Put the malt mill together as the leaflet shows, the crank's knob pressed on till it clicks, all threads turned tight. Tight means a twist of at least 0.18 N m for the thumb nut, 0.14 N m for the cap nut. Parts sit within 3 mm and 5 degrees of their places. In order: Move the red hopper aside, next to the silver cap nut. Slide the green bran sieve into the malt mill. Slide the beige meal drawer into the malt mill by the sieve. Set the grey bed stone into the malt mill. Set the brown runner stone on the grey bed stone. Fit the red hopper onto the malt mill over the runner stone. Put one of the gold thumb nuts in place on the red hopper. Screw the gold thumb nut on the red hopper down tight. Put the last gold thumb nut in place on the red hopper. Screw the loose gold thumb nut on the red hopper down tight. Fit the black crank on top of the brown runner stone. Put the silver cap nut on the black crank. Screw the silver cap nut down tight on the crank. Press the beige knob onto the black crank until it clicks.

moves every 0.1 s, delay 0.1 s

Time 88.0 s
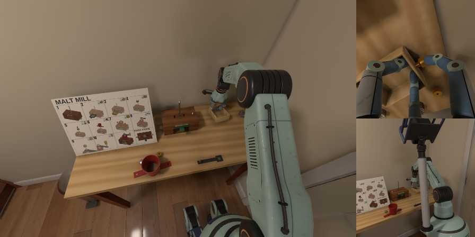C551 R564657400498600506568497573027t500480643i523513645m483505642e558555319

R498483481499493499500t500508497i481489492m511498495
R493474466500483499500t500511496i479486490m514499494
R486473454499473499500t500511496i478485489m516499494
R481476448498466498500t500511495i477483487
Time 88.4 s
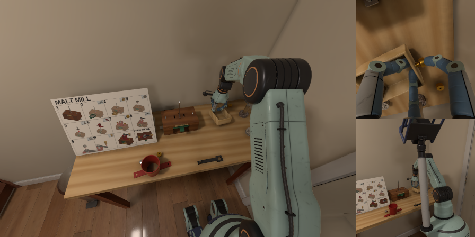C551 R560648387498600505548496588022t500484643i522515645m486502641e556540309

R478480448497461498500i476482487
R477483450497458498500t500509496i476481486m514502494
R476486453497458499500m514503494
R475488455497459500500i476481485m515504494
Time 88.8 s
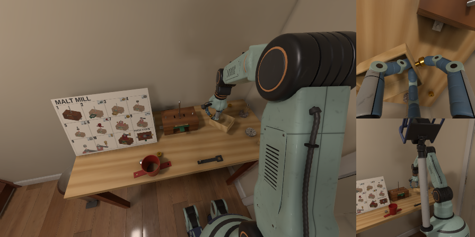C551 R550641365499600502489498599021t500484643i522514646m487501641e551525294

R476490457497459500500
R476492458497458500500
R475494459497458500500i477481486m515505495
R475496461497459501500
